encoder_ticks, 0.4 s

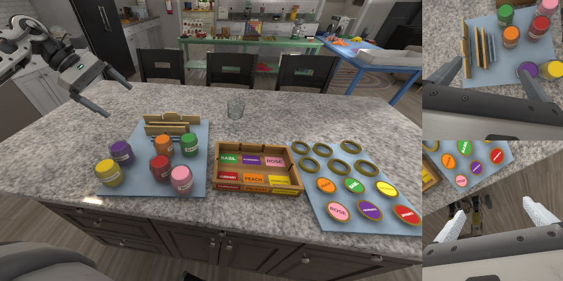R joints 119 72 -92 112 -72 110 -137, 357 -330 248, 0 0 -100, 0 -100 0, 110. L joints 50 79 -31 78 -65 94 -92, 435 446 191, 25 -57 -78, -96 -4 -28, 110. Torso joints 355. Base. Head 20 42. Camera 118 29 425, 69 25 -68, 35 -94 0
3400,2867,1002,3321,1234,3298,490,110,2618,2950,1697,2935,1311,3114,998,110,355,0,0,2048,2278,2531

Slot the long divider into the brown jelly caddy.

3399,2868,1002,3321,1234,3299,490,110,2810,2792,1442,2812,1231,3117,1095,110,355,0,0,2048,2278,2531
